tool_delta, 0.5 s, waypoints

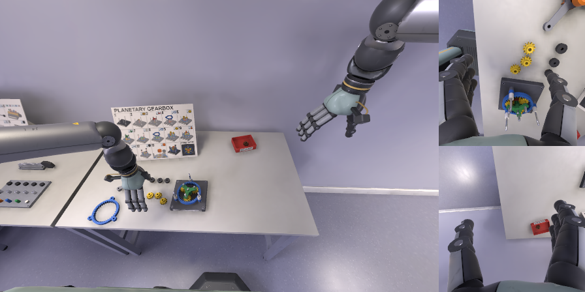R 337 348 385, 0 100 0, -100 0 2, 126, tips 0 -75 145, 23 74 147, 0 74 147, -23 74 147. L -310 620 322, 0 100 -2, -4 2 100, 122, tips 0 71 146, 23 -68 147, 0 -69 147, -23 -69 147. Base. Camera 745, 0 73 68, 100 0 0

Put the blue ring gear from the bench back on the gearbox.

R500501500i500500500m500500500 L698477547500500467501t500501499i500499500m500500499r500501500 B500500500
